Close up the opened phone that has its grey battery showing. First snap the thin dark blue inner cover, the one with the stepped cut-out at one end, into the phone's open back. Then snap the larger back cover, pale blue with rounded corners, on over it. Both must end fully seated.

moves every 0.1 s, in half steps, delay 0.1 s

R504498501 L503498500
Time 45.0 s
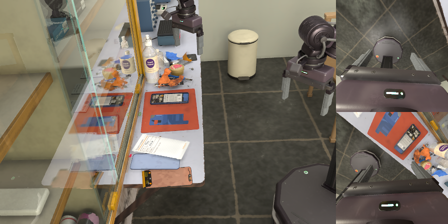C536 R507641542500600500434500575110e555532583 L584647448500600500433500575110e670623448

R504500501 L503502500
R503508500e499514499 L503510500e496510501
R503520500e499526499 L503522500e497524500
R504532501e500538500 L503532500e496536499
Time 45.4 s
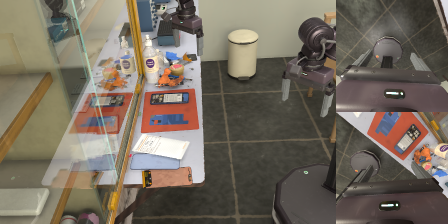C536 R507643541500600500434500575110e555533583 L585649448500600500433500575110e670624448

R504540501e500546500 L501540499e497540500
R503548500e497552500 L501550499e499542501
R503546500e497552500 L503550500e500542500
R504544501e497548500 L504546501e500542500
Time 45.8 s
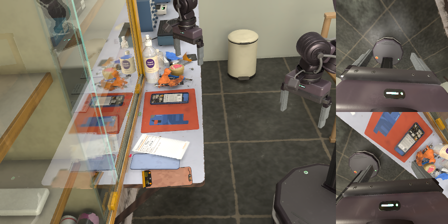C536 R507653541501600500434500575110e555542583 L584659448500600500433500575110e670633448

R504540499e499544499 L503540500e497540500
R506536500e499542499 L503536500e494540500
R504534501e500542500 L503536500e494540500
R503536500e500544500 L503538500e497540500
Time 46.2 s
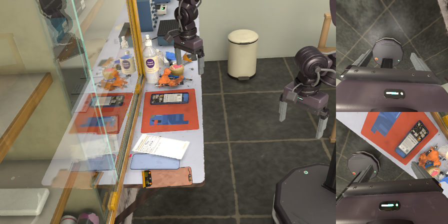C536 R507663541500600500434500575110e555552583 L584668448500600500433500575110e670642448

R503540500e497546500 L503540500e497540500
R504538501e499542499 L503538500e497540500
R504536501e500542500 L503538500e496540501
R503538500e500544500 L503540500e497540500
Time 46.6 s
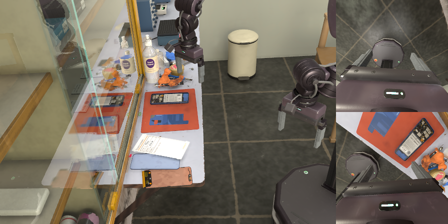C536 R507672541500600500434500575110e555561583 L584677448500600500433500575110e670651448

R503538500e499544499 L503540500e497540500
R503536500e500542500 L501538499e497540500
R504536501e500542500 L501538499e497540500
R504538501e500544500 L503540500e497540500
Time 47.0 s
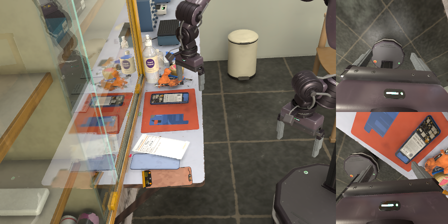C536 R507680541500600500434500575110e555570583 L584686448500600500433500575110e670660448

R503536500e500542500 L503538500e497540500
R503528500e501536499 L503530500e494540500
R504516501e501524499 L503518500e492530500
R504506501 Le494514500
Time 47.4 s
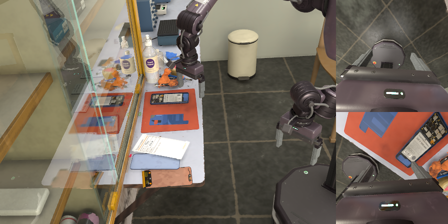C536 R507688541500600500434500575110e555578583 L585694448500600500433500575110e670669448

hold
hold
hold
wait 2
Re503524511
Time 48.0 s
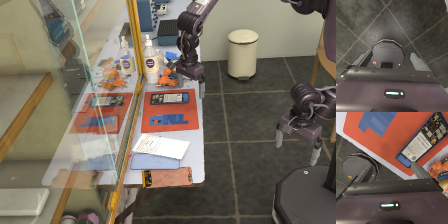C536 R507689541500600500434500575110e555580583 L584694448500600500433500575110e670671448

Re507544521
Re505546517
Re506542514
R504498501e504538510
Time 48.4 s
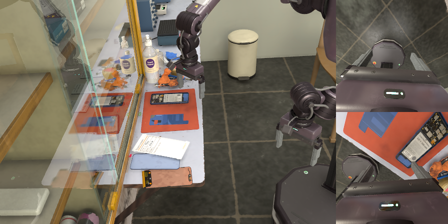C536 R507689541500600500434500575110e556586586 L585695448500600500433500575110e670671448

Re504534510
hold
Re501522504
hold
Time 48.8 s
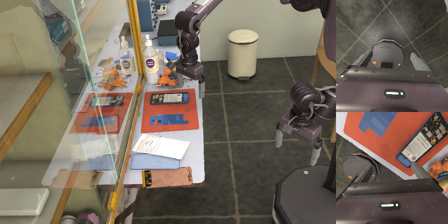C536 R507688541500600500434500575110e557591588 L584694448500600500433500575110e670670448

Re499518501
hold
Re500514500 Le497498500
hold
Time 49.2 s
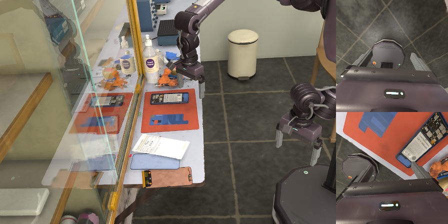C536 R507688541500600500434500575110e558594588 L584694448500600500433500575110e670671448

hold
hold
Re497510500
hold
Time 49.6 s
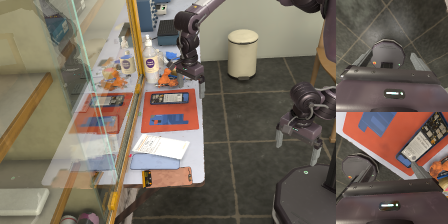C536 R507689542500600500434500575110e558595589 L585694448500600500433500575110e670671448

hold
Re497504500
Re500514500 Le497498500
hold
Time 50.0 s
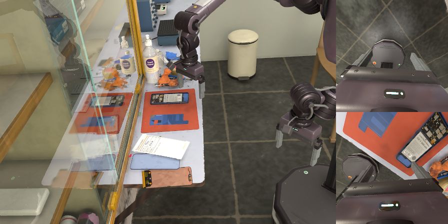C536 R507689542500600500434500575110e558595589 L584694448500600500433500575110e669671448

hold
hold
hold
hold
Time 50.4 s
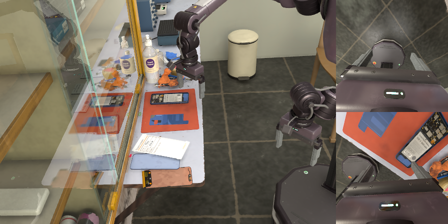C536 R507689542500600500434500575110e558597589 L585695448500600500433500575110e669671448

hold
Re496502499
Re496502499
Re496502499
R500498497500502500460e494504497
R493500493499506501460e490506493
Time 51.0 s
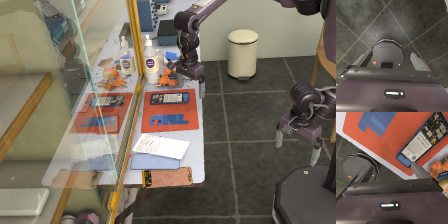C536 R507689542501600500434500575110e558597589 L585694448500600500433500575110e670671448

R483502486499510501460e485512484
R471506476501518501500e473520473
R459508467501526501460e461498457 Le499496501
R451510461500530503460e457488447
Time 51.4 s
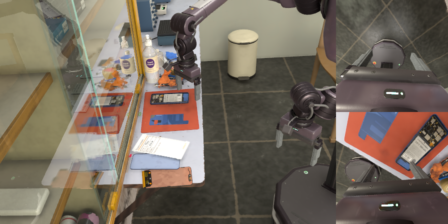C536 R503689539500600500440500580093e555599586 L585694448500600500433500575110e670670448

R434506455500540503460e448482433
R417504450501546504460e440482413
R416502451503546506460
R435506457501538504460
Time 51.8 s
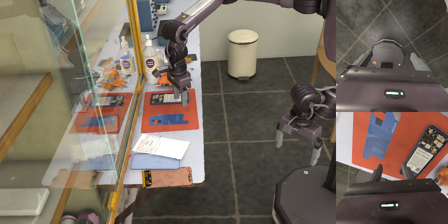C536 R492693530500600499460501592047e546598574 L585695449500600500433500575110e670671448

R451514461499534501467
R449510460497532503500
R451510461500530503500
R455510466501528501500
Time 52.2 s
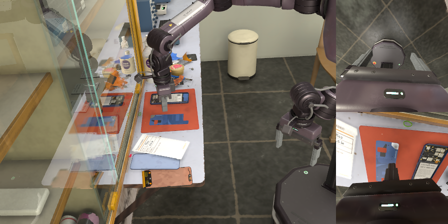C536 R478695521498600499486500599000e539599558 L584694449500600500433500575110e670671448

R465506470500524503500
R478502480500516503500
R489500491499508501500
hold
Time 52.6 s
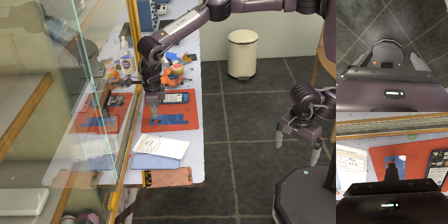C536 R470697514497600500504500600000e536602545 L584695448500600500433500575110e670671448

hold
hold
hold
hold
hold
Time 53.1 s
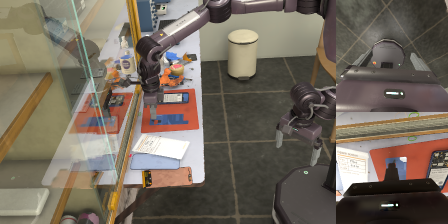C536 R469697514497600500505500600000e535603544 L585695448500600500433500575110e670671448

R507496501
R507494501
hold
hold
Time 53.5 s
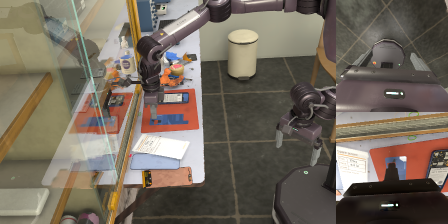C536 R470697514497600500505500600000e535602544 L585695448500600500433500575110e670671448

hold
R503504500
R503512500
R503518500503500500500
R503518497
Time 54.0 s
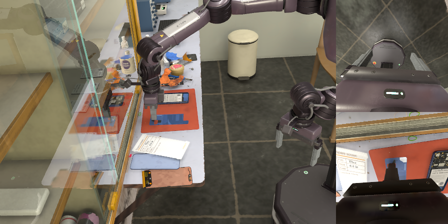C536 R469699514497600500505500600000e535603544 L585695448500600500433500575110e670671448

R503514497
R503508500
R504504501
hold
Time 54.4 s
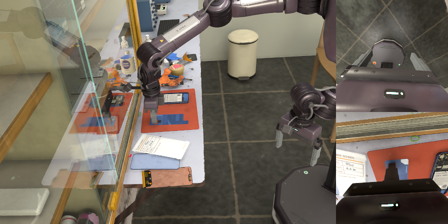C536 R469702514497600501505499600000e535605541 L585695448500600500433500575110e670671448

hold
hold
R504502501
hold
hold
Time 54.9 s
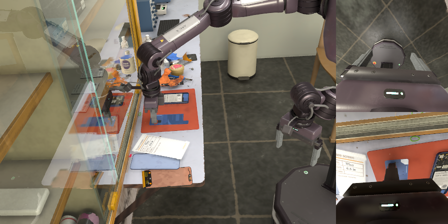C536 R469702514496600501505499600000e535605541 L585695448500600500433500575110e670671448

R513500502
R524500499
R538500499e505488534
R550500499
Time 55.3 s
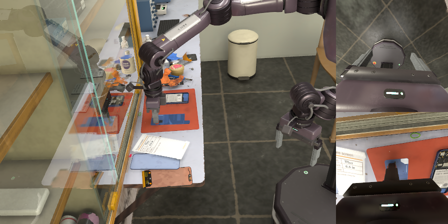C536 R472702513496600501505499600000e536605544 L584695448500600500433500575110e670671448

R555500499
R554500498
R554500498
R554500498
